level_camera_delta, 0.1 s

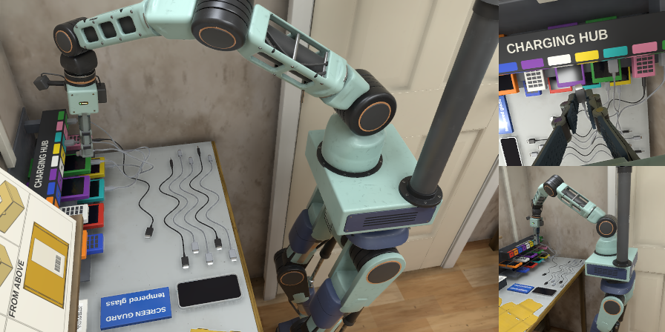R -368 723 854, -12 99 -5, -34 0 94, 16. Base. Camera 929, 2 67 74, 100 -3 0

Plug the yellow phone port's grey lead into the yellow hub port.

R473511512500513501484
